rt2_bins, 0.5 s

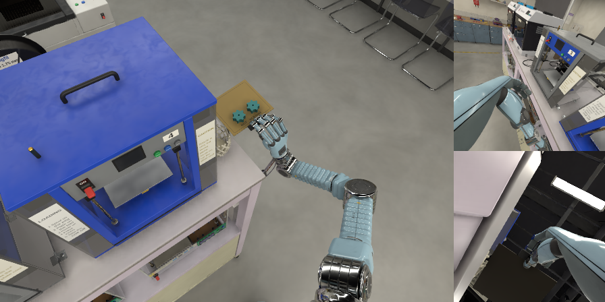R 258 -644 50, 81 -54 25, -6 34 94, 0, tips 15 83 125, 24 99 127, 6 99 127, -12 98 122, -28 98 106. L 473 60 264, 15 -78 -61, -81 -45 38, 108, tips 16 -23 126, 25 -155 127, 7 -155 127, -11 -156 122, -28 -156 103. Camera 271 -53 840, 7 -51 -86, -99 -17 2

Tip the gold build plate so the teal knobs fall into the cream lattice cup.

0 133 132 124 122 138 125 255 128 128 128 128 128 128 128 128 128 128 128 128 128 128 128 128 128 128 128 128 128 0 128 128 128 128 128 128 128 128 128 128 128 128 128 128 128
